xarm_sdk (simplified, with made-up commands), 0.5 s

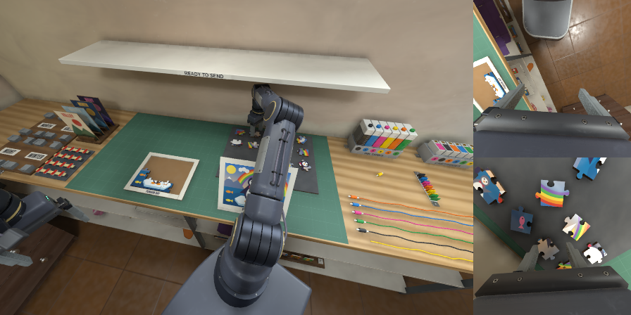R 368 -708 60, 0 0 -100, 15 99 0, 56. L 437 87 240, 0 0 -100, 0 100 0, 110. Base. Head -53 49. Camera 19 -65 674, 39 -53 -75, -80 -60 0
right.set_servo_cartesian([368.0, -708.1, 60.5, -180.0, 0.0, 171.5])
right.set_gripper_position(430)
left.set_servo_cartesian([436.7, 87.5, 239.9, 179.9, -0.1, -180.0])
left.set_gripper_position(850)
base.move(0.0, 0.0, 0.0)
head.move(-53.1, 48.8)

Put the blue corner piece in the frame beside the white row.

right.set_servo_cartesian([307.4, -761.1, 60.6, -180.0, -0.3, 153.3])
left.set_servo_cartesian([436.8, 87.5, 239.8, 180.0, -0.1, -180.0])
base.move(0.0, 0.1, 0.0)
